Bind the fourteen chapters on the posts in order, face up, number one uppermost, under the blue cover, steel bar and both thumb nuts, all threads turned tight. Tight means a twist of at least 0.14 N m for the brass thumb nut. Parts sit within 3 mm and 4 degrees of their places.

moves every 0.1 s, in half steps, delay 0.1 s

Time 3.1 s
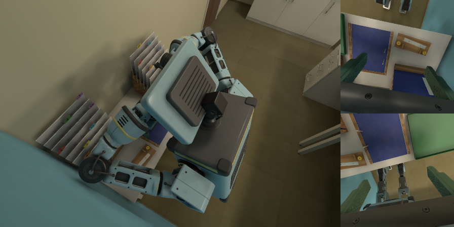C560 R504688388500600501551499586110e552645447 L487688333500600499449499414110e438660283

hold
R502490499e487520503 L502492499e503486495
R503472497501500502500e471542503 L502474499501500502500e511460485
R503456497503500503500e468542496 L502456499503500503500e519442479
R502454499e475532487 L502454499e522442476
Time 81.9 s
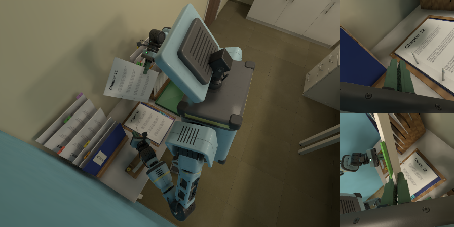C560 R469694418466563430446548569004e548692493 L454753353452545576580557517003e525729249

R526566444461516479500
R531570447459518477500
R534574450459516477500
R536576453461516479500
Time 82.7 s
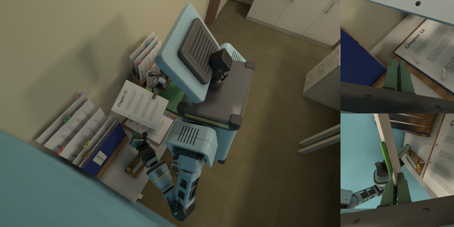C560 R484727398460525412486593533004e573719483 L454753353452545576580557516003e525729249

R542598475465516477500
R537598482469514479500
R526586491477510485500e549538450
R516572494488506492500
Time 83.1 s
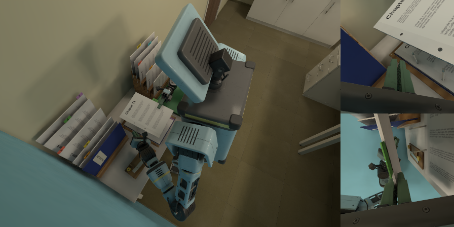C560 R492748393454511412503599511004e587730472 L454753353452545576580557516003e525729249

R506552498
R502538499
R500518500498500501500
hold
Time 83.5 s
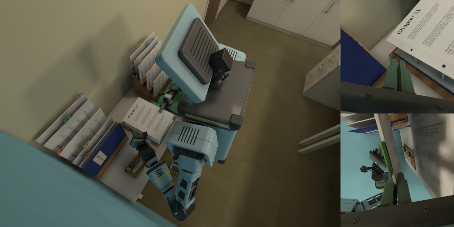C560 R493757393453510412505599509004e589733467 L454753353452545576580557517003e525729250

hold
hold
hold
R500502500
R500506500
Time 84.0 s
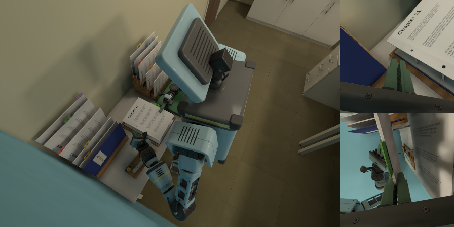C560 R493757393453510412505599509004e589733467 L454753353452545576580557517003e525729250

R500508500
R500510500
R500514500
R500514500
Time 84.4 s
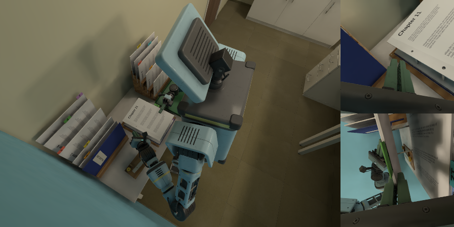C560 R493759393453509412504600508004e589735465 L454753353452545576580557517003e525729250

hold
R500500500
hold
hold
R499506498506500498500
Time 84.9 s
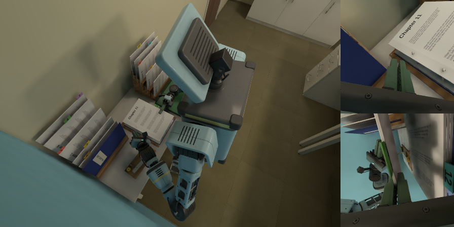C560 R493760393453510412505599509004e589735465 L454753353452545576580557517003e525729250

R497512497512500495500
R497510497512500495500
R499508498509500495513
R500504500506500498500
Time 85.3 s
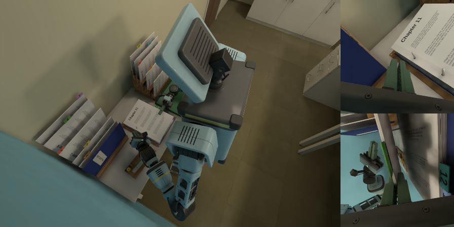C560 R492763393453520414509598517011e587732469 L454753353452545576580557517003e525729250

R500500500502500499500
hold
hold
hold
R500506500506500498500
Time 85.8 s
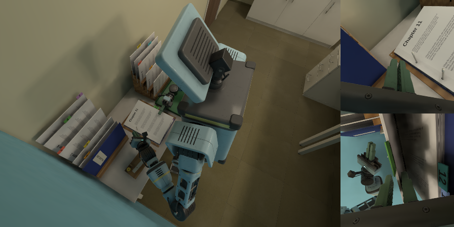C560 R492763393453521414510598518017e586732469 L454753353452545576580557517003e525729250

R501512502513500494500
R502514506516500491500
R506518510519500489500
R510524515525500486500e474466541
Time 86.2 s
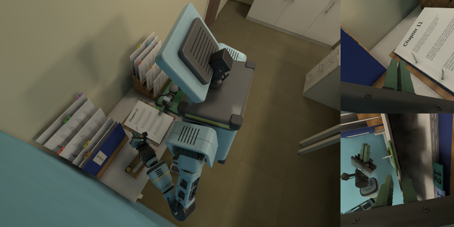C560 R493766393455531417515595528017e583728474 L454753353452545576580557517003e525729250

R512528524529500485500e473464542
R513528528527500485500e482470531
R515522529524500488500
R516506531516500491500
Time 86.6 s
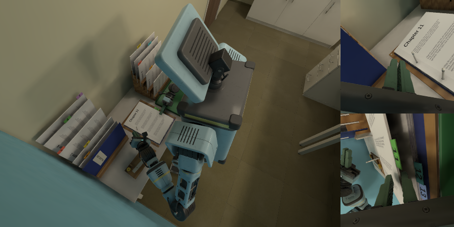C560 R495771398459552425525585546017e579721482 L454753353452545576580557517003e525729250

R517486533509498495500
R513458536507496499500
R508432540510490502500
R501410544516484507500
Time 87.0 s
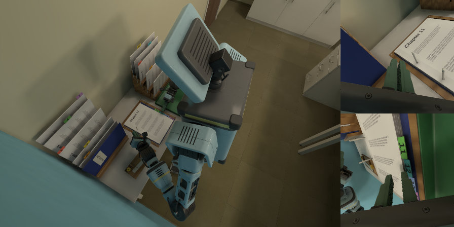C560 R499766406462559429526581553017e582713488 L454753353452545576580557517003e525729250

R494398548522478507500
R489392552525474508500
R486394554526472509500
R481398558529472509500
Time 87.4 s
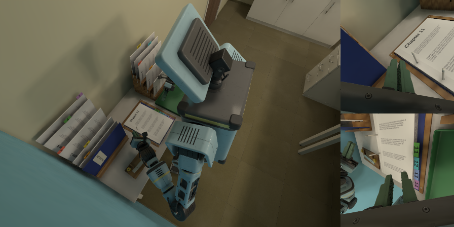C560 R497743417470569434511571569017e578700495 L454753353452545576580557517003e525729250

R477398562529470509500
R472402566529468509500
R469408571529466509500
R466414577531466508500
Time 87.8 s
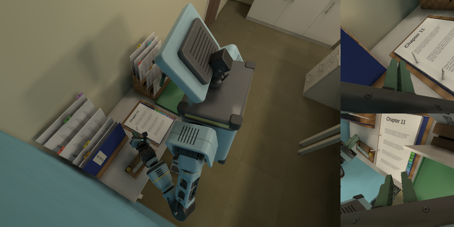C560 R493724429478580444491556583017e571692498 L454753353452545576580557517003e525729250

R464418584531466508500e444452503
R462422588529464507500
R460426592531464505500
R463432595531464505500
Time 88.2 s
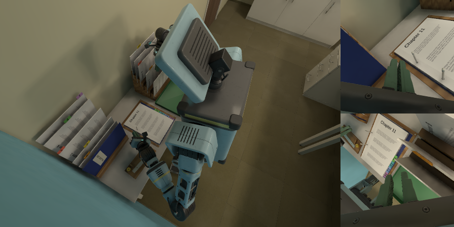C560 R484703450487591460462532587017e556680499 L454753353452545576580557517003e525729250

R466434598531462505500e458442494
R468436601530462504500e470420496
R471436604528464502500e480406496
R475438609527464503500e489406493
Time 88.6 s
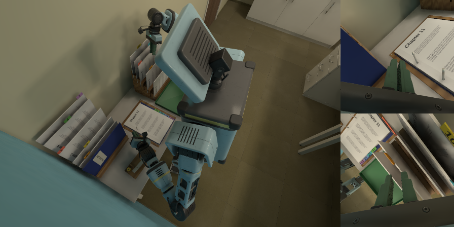C560 R477688472493597478438512577017e549664498 L454753353452545576580557517003e525729250

R479440608525464502500e490410488
R485444605524466500500e488418484
R490454596520470499500e487438482
R493478577517476498500e488466486
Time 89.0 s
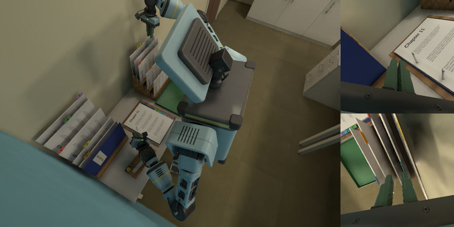C560 R474674495496600494419500559017e547647494 L454753353452545576580557517003e525729250

R494500561514482498500
R496520538507488499500
R497530518504494499500
R499520508
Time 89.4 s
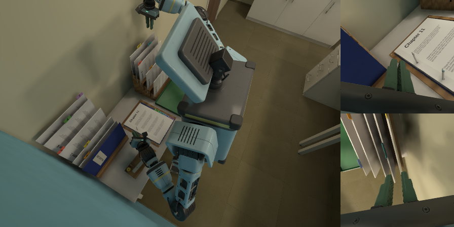C560 R473675506498600500412498548017e546647494 L454753353452545576580557517003e525729250

R500506503
hold
hold
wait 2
R496514493500500500497
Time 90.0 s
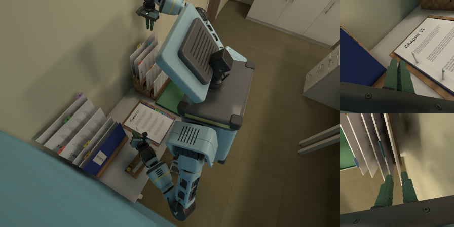C560 R473677507497600502412497548017e546647494 L454753353452545576580557517003e525729250

R490528485
R486540480
R485544476499500498500
R487546479
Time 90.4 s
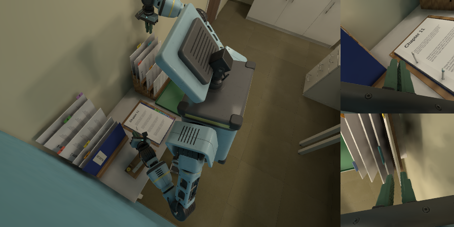C560 R471683503498600502412497548014e545651494 L454753353452545576580557517003e525729250

R489542481
R491542484
R493542485
R495538488499500498500
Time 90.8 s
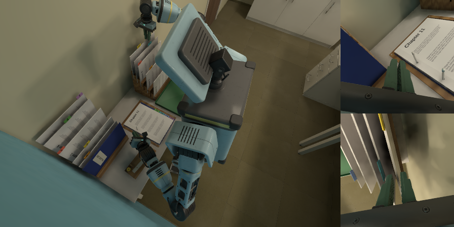C560 R468693499498600501412498548014e544655495 L454753353452545576580557517003e525729250

R495530491
R496518495
hold
hold
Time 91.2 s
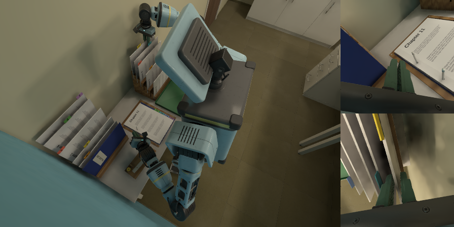C560 R467698498499600501412499548014e544657495 L454753353452545576580557517003e525729250

R502500499500500500486
hold
R500500500
hold
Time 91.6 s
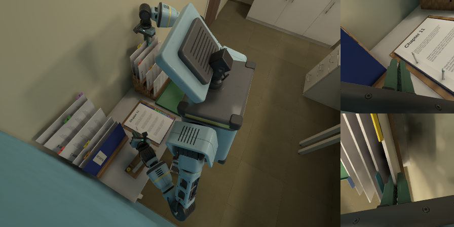C560 R468698497499600501412499548004e544657495 L454753353452545576580557517003e525729250

hold
hold
R500484500e502486499
R500468500
R500456500
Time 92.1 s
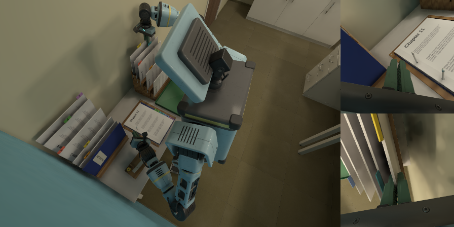C560 R468695498499600501412499548004e543655494 L454753353452545576580557517003e525729250

R502452499
R502442499
R500432497500502503500
R497430490498502504500
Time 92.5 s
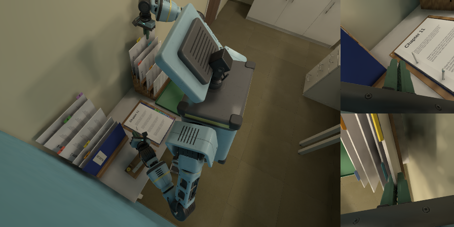C560 R468683497498600501413498549004e542650493 L454753353452545576580557517003e525729250

R493434480498504507500
R483430459497508515500e501468492
R475424437495512522500e503466492
R471418420492514528500
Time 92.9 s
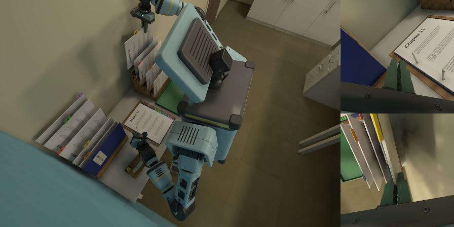C560 R464667489488599499416490554004e542643491 L454753353452545576580557517003e525729250

R470418410491516526500
R473416407490518525500
R478422403486520520500
R484432398480520514500e484464475
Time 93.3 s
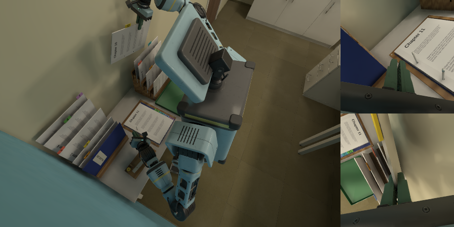C560 R458649468469595495428480566004e539637487 L454753353452545576580557517003e525729250

R490444396477522510500
R494468397475524505500
R499494401472524501500
R503522402465522496500
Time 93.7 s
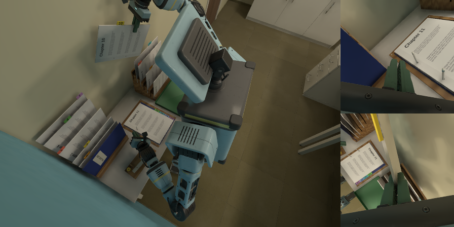C560 R456642445463591483442491581004e535633483 L454753353452545576580557517003e525729250

R509546406459522493500e498530513
R511566411458522491500
R515580419458522488500
R516592426457520487500
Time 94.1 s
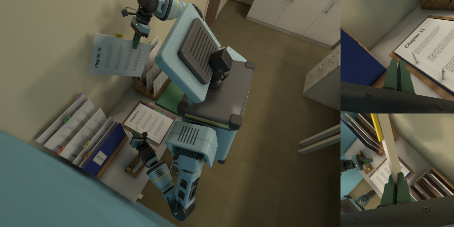C560 R458656425464585462456521588004e534642486 L454753353452545576580557517003e525729249

R516596433457518487500
R518602438456518485500e514572525
R520602443457516484500e520574523
R523604446457514487500e523582520
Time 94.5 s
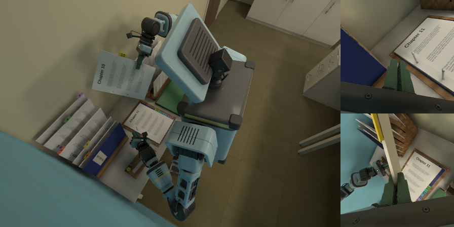C560 R462677411467573441472553580004e537658491 L454753353452545576580557517003e525729249

R525602449457514487500e528584518
R528606455456514485500e531588515
R530602458457514487500
R536604462457514487500
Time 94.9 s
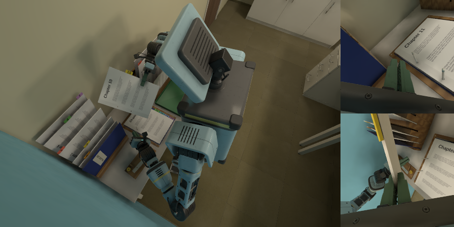C560 R468700400466554423487579560004e543677494 L454753353453545576580557516003e525729249

R541602468458514488500
R544604475460512490500
R547596481462512493500e563592488
R546588487468512493500e565582484
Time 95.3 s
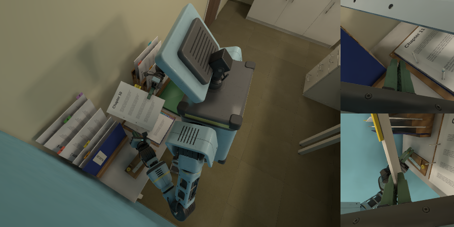C560 R478722394461531413498594534004e556698493 L454753353452545576580557516003e525729249

R544578493475510495500
R541576496478508495500
R543580498479508497500
R544582499480508498500
